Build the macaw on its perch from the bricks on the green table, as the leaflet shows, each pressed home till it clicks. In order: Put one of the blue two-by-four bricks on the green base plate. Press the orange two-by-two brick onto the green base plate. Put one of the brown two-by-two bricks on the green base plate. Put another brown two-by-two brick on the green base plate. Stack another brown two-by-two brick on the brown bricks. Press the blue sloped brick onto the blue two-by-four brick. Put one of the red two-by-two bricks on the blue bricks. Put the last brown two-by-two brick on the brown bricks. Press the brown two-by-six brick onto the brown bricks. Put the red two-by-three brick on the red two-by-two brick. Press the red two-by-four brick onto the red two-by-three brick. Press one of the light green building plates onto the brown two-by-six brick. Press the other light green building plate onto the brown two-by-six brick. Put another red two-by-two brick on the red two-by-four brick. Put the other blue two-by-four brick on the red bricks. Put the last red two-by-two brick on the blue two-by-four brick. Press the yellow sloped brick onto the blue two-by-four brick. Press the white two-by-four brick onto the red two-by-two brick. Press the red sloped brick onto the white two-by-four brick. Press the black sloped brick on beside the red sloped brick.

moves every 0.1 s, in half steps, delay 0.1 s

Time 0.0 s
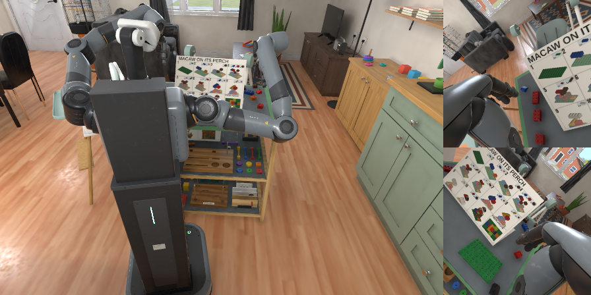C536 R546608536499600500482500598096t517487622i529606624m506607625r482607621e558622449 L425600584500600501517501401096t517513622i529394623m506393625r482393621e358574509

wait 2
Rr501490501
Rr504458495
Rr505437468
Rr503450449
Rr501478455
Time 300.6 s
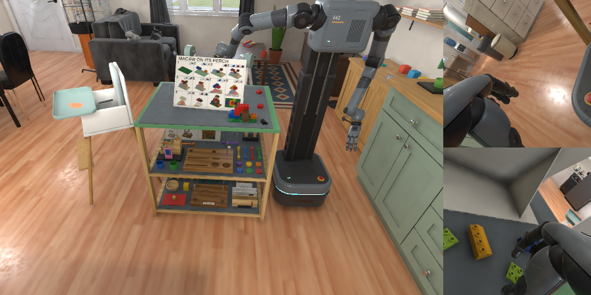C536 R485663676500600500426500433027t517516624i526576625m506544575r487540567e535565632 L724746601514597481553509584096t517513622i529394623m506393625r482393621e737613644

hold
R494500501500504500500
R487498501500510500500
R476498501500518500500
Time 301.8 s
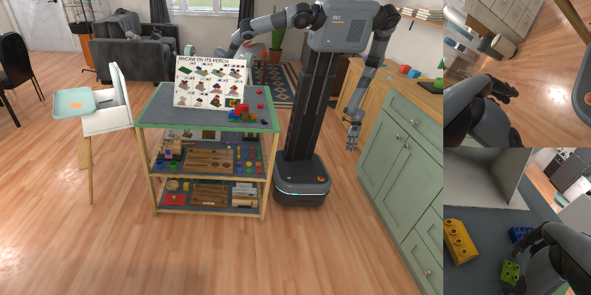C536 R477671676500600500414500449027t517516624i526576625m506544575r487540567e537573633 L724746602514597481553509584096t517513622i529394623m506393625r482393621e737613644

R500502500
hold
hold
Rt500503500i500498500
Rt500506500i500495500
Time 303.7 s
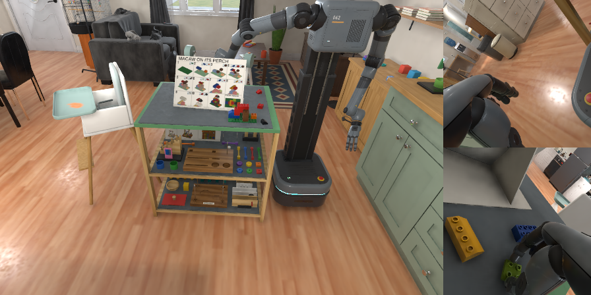C536 R479672676500600500414500448009t517530623i525566624m506544570r487540562e537572633 L724746601514597481553509584096t517513622i529394623m506393625r482393621e737613644

R519504503m500500497r500501498
R511504502
Rt501503500m500501498r500501499
Rr500501499
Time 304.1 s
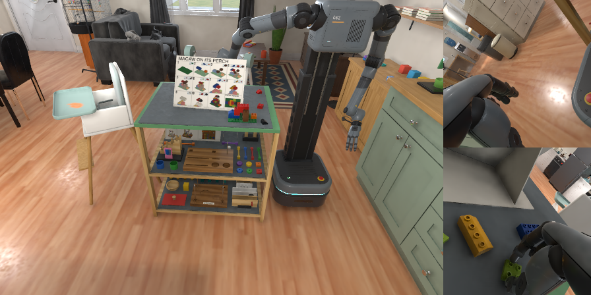C536 R483671677499600500414499449008t516530623i525566625m506544566r487541559e536570632 L724746601514597481553509584096t517513622i529394623m506393625r482393621e737613644

hold
Ri500495499
Rt500501500i500498500
Rt500499500i500501500
Rt500498500i500501500
Rt500497500i500502500
Rt500497500i500502500
Rt500493500i500506500m500499502r500499502
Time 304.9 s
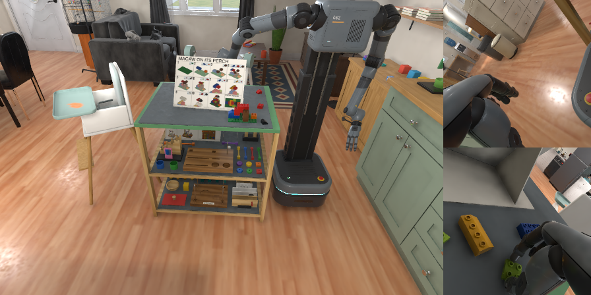C536 R484671677500600500414500449011t516529623i525568625m506545565r487542558e536570632 L724746601514597481553509584096t517513622i529394623m506393625r482393621e737613644

Rt500489501i501511500m500499505r500499505
Ri501511500m500500506r500498506
Rt501494500i501507500m500500506r500499505
Rm500500505r500500504
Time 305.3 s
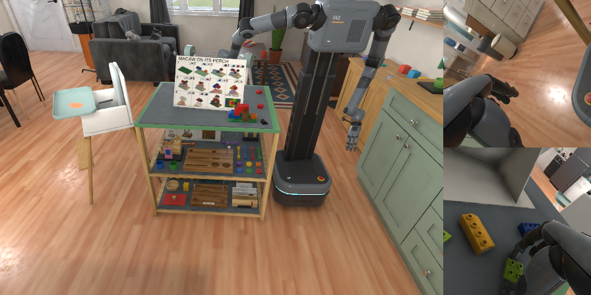C536 R484672677500600500414500449025t516519624i526577625m506544570r487541562e536570632 L724746601514597481553509584096t517513622i529394623m506393625r482393621e737613644

Rt500498500i500499500
R500498500i500498500
R500492500
R500482500i500498500
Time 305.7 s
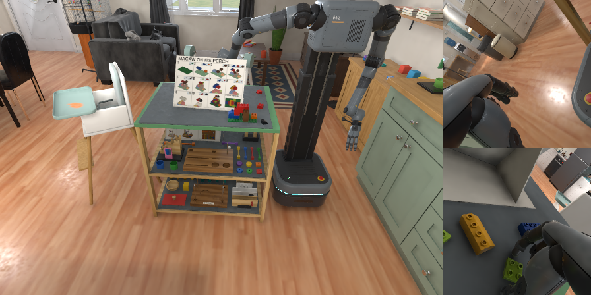C536 R484672677500600500414500449029t517515624i526579625m506544574r487541566e536570632 L724746601514597481553509584096t517513622i529394623m506393625r482393621e737613644

R500464500
R501454498500498500500
R502462497500484500500
R503480495498472499500
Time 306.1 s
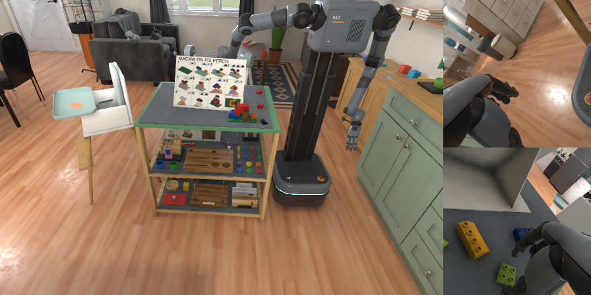C536 R484665677500600500414500448029t517515624i526577625m506544575r487541566e534565630 L724746601514597481553509584096t517513622i529394623m506393625r482393621e737613644

R504494498498474499500
R503500499500482500500
R501502498500490500500
R501500498
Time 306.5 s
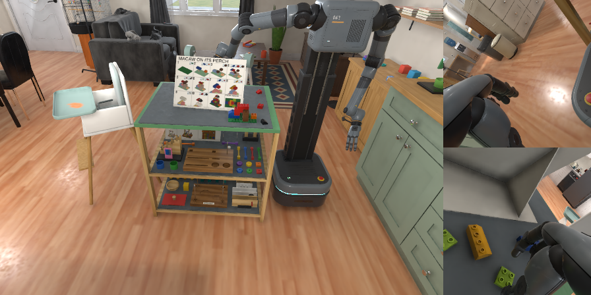C536 R484663676500600500425500434029t517515624i526577625m506544575r487541566e535565632 L724746601514597481553509584096t517513622i529394623m506393625r482393621e737613644

hold
hold
hold
Rt500497500i500504501
Rt500489501i501513502
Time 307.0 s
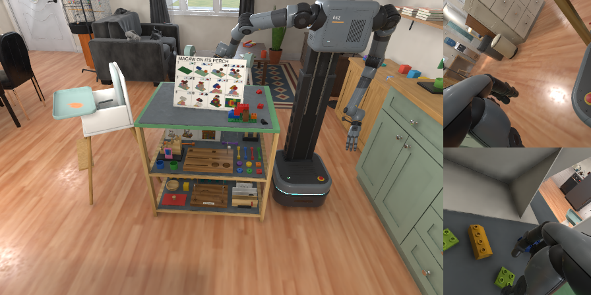C536 R485663676500600500426500433029t517515624i526578625m506544575r487541566e535565632 L724746601514597481553509584096t517513622i529394623m506393625r482393621e737613644

Rt500479500i502519501
Rt500478498i502522497
Rt500483497
hold
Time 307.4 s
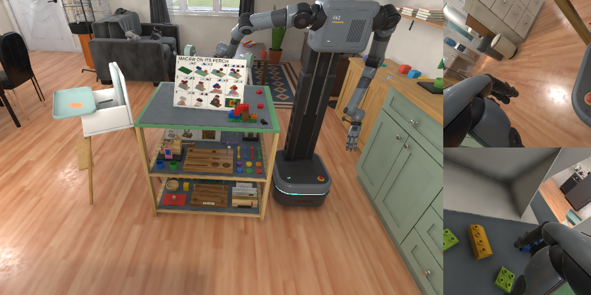C536 R485663676500600500426500433062t516493623i528600625m506544575r487541566e535565632 L724746601514597481553509584096t517513622i529394623m506393625r482393621e737613644

hold
Rt501499500
R500500500500502500500t501502501i500499500
R499496502500506500500t500508502i499494500e499500490
R497494501500512500500t500512502i499491500
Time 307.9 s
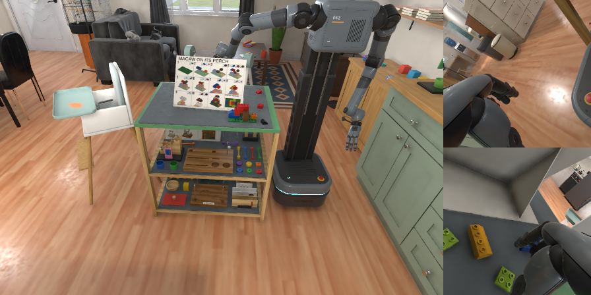C536 R485663676500600500425500434066t517488622i528598626m506544575r487541566e535565632 L724746601514597481553509584096t517513622i529394623m506393625r482393621e737613644

R494494501500520500500t500510501
R492498505500526500500t500510498i500493494
R493502503500522500500t500510492i500491489
R497506501500512500500t500512487i499489485
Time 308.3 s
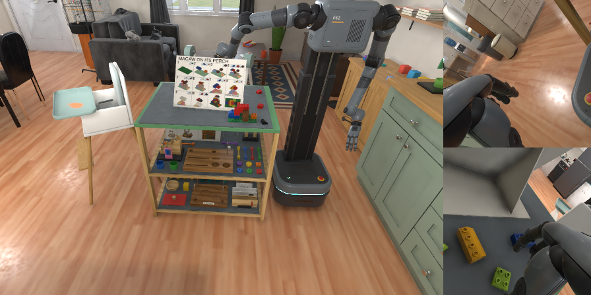C536 R483662677500600500416500446046t517503623i527586623m506544575r487541566e534563630 L724746601514597481553509584096t517513622i529394623m506393625r482393621e737613644

R499504502500506500500t500511486i499491489
R500502500t500506492i500497494
R500500500t500503496i500498498
Rt500499501i500498500
R500500500t500500499i500499500
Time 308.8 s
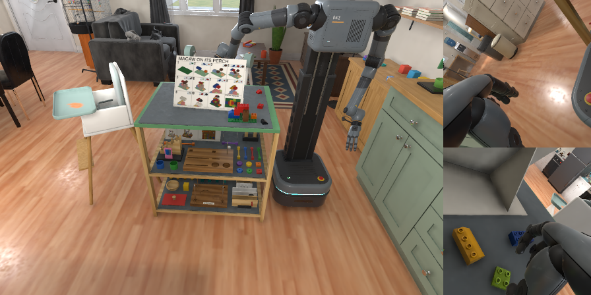C536 R483663677500600500414500450028t517516608i527576609m506544575r487541566e534563629 L724746601514597481553509584096t517513622i529394623m506393625r482393621e737613644

R500508500500506500500t500502499i500499500
R500518500500510500500t500505498i500497499m500500498r500500498
R502532501500512500500t500501500i500500501m500500501r500499500
R502544501500512500500i500501500m500500501
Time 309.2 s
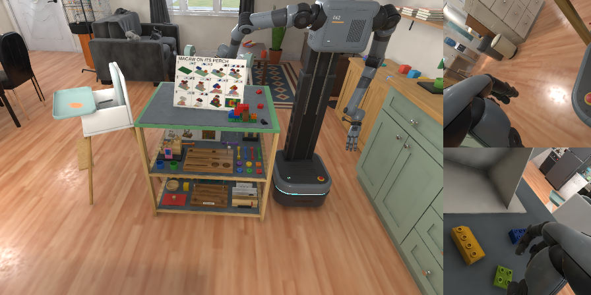C536 R483665677500600499411500454024t517518607i526573608m506544574r487541565e534564629 L724746601514597481553509584096t517513622i529394623m506393625r482393621e737613644

R500548500502508501500t500499500r500500501
R500546500502504501500
R500534500
R502524501
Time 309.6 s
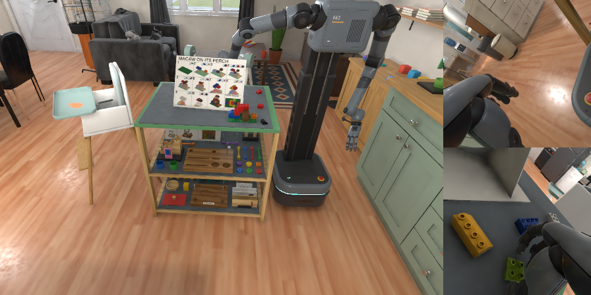C536 R483675677500600500409500458025t517517608i527575609m506544575r487540566e536571631 L724746601514597481553509584096t517513622i529394623m506393625r482393621e737613644

R500512500
R502508501
Ri500500501
Rt500500501
Rt500502501i500498502
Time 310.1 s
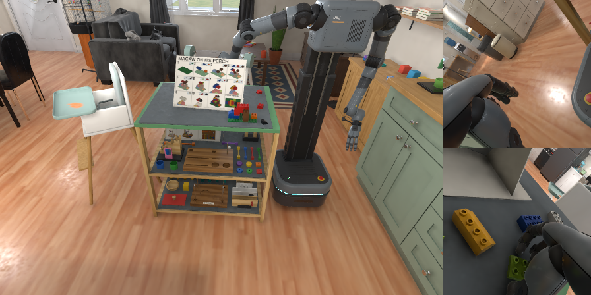C536 R483677677499600500409499458025t517517607i527575608m506544575r487540566e537573632 L725746601514597481553509584096t517513622i529394623m506393625r482393621e737613644

R502506501t500505500i500496501
Rt500505500
R502506501i500495500
Rt500502500
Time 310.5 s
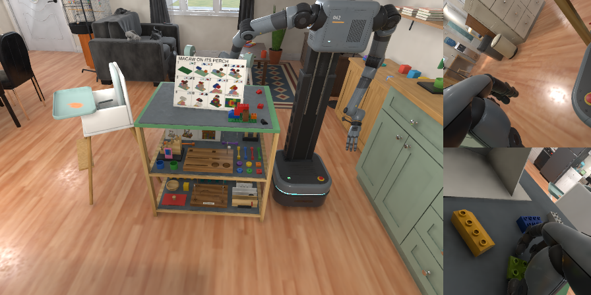C536 R482676677499600500409499458020t517522607i526573608m506544575r487540566e537573632 L724746601514597481553509584096t517513622i529394623m506393625r482393621e737613644

Ri500496500
Rt500502500i500496500
Rt500502500i500496500
Rt500503501i500496501
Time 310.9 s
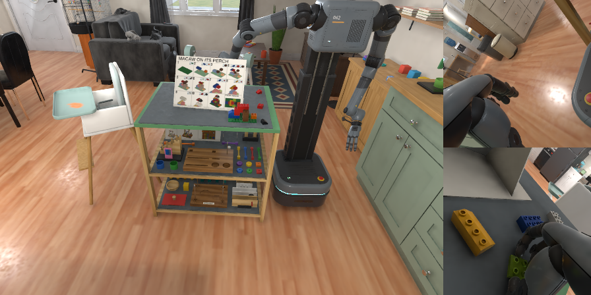C536 R483677677499600500409499458016t518523607i526569608m506544575r487540566e537573632 L725746601514597481553509584096t517513622i529394623m506393625r482393621e737613644

R502500501t500499500i500500501
R502496501t500501499i500498499m500500498r500500499
R502490501t500502499m500500497r500500497
R500484500t500504499i500496499m500500497
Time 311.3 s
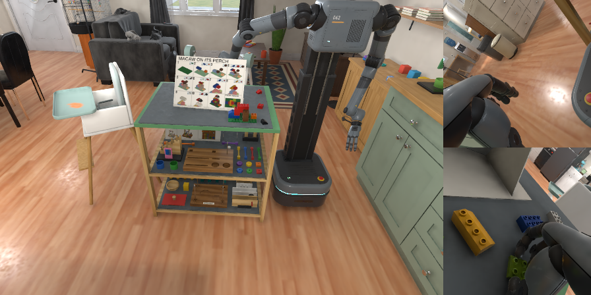C536 R483676677500600500409500458016t518524607i526568608m506544574r487540566e536572632 L724746601514597481553509584096t517513622i529394623m506393625r482393621e737613644

R501484498m500500497r500500497
R501484498m500500497r500500497e495490492
R500476500t500503499i500496499m500500497r500500497e493486489
R498464499m500500497r500500497
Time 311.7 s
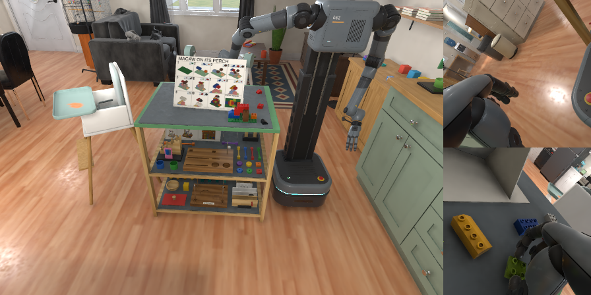C536 R483672677500600500409500458014t517525607i526567609m506544570r487540562e535570631 L724746601514597481553509584096t517513622i529394623m506393625r482393621e737613644

R501448498t500504499m500500497
R503438495498496499500m500500497r500501498
R505428484498490499500
R508420476501484498500
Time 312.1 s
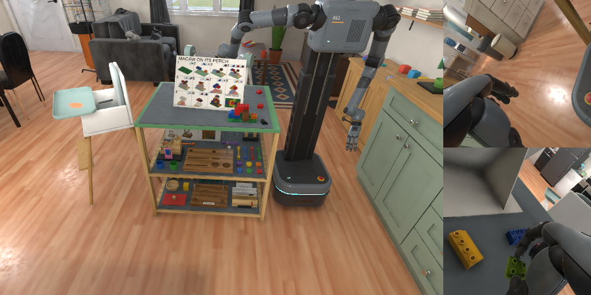C536 R483661676500600500410500457014t517525607i526567609m506544566r487541559e533561628 L724746601514597481553509584096t517513622i529394623m506393625r482393621e737613644

R507412469500478500500
R505406465498474499500
R497408463498474499500
R489408465499472497500
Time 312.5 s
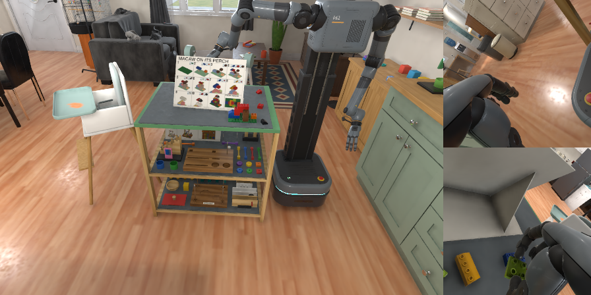C536 R485642669499600500418500443014t517525607i526567609m506544566r487541558e532544623 L724746601514597481553509584096t517513622i529394623m506393625r482393621e737613644

R483410463499468497500
R477414462498468499500
R472416461498468499500
R470418462498466499500
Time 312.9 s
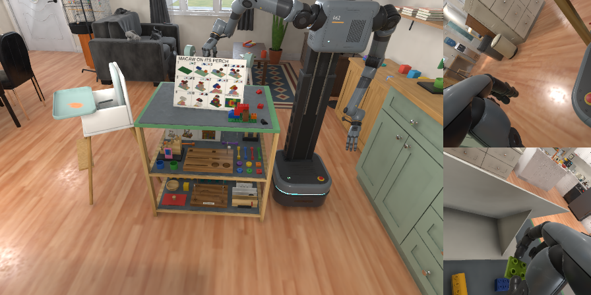C536 R481623661500600500433500426014t517525607i526567609m506544566r487541558e534531619 L724746601514597481553509584096t517513622i529394623m506393625r482393621e737613644

R467418463498464499500
R468422461498464499500
R473424452500464500500
R483432444500464500500
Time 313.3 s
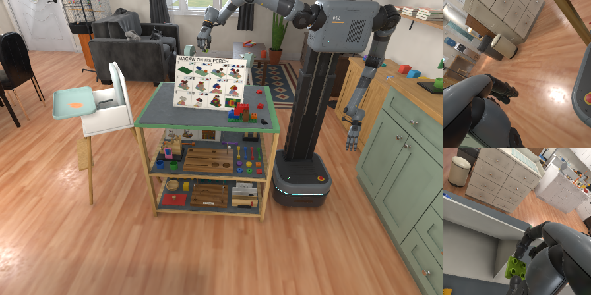C536 R474605653500600500454500411014t517525607i526567609m506544566r487541558e536525617 L724746601514597481553509584096t517513622i529394623m506393625r482393621e737613644

R499442433498462499500
R517456428498462499500e522454488
R533478424500462500500
R547496425500462500500
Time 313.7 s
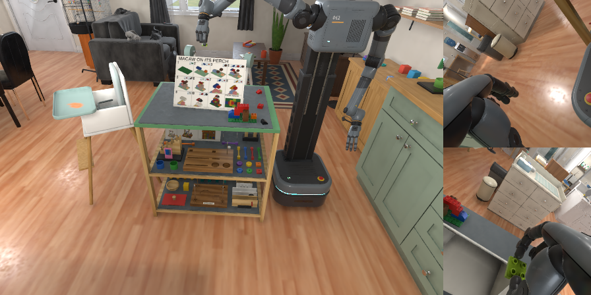C536 R475594638500600500481500402014t517525607i526567609m506544566r487541558e540516614 L724746601514597481553509584096t517513622i529394623m506393625r482393621e737613644

R556510429498460499500
R560520434498460499500
R560526438498460499500
R563530441498460499500
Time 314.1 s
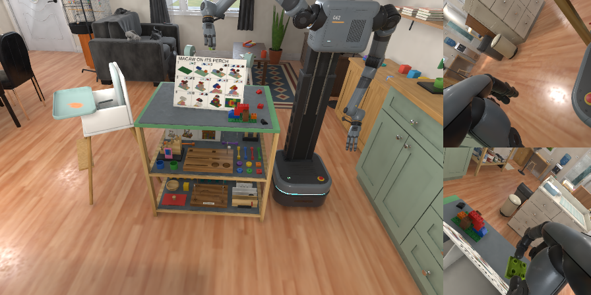C536 R487597624500600501510501401014t517525607i526567609m506544566r487541558e546507610 L724746601514597481553509584096t517513622i529394623m506393625r482393621e737613644

R564534443498462499500
R565536446498462499500
R563538448498462499500
R562540447500462500500
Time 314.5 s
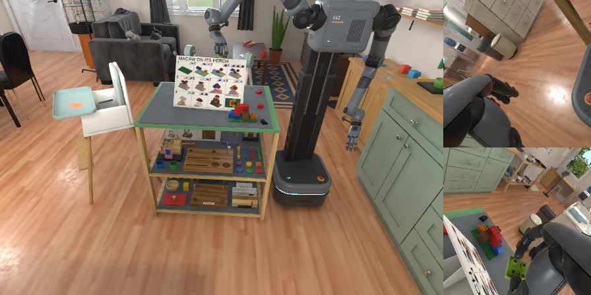C536 R501605611500600500538500408014t517525607i526567609m506544566r487541558e550502608 L724746601514597481553509584096t517513622i529394623m506393625r482393621e737613644

R560540446500462500500
R559542443501462498500t502503499i500495498r500501499
R558544442499464497500
R556546441498466499500
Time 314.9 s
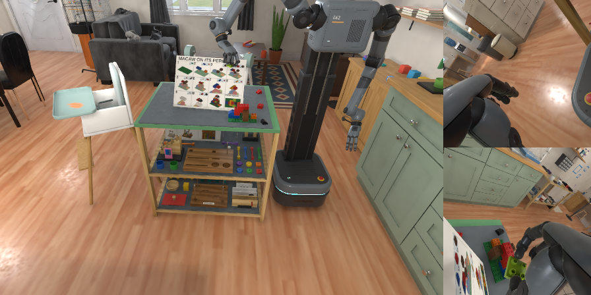C536 R514614599500600501563501422014t518525608i526567609m506544566r487542558e552501607 L724746601514597481553509584096t517513622i529394623m506393625r482393621e737613644

R553548439500466500500
R551550438500466500500
R545554436498468499500
R539558435498468499500
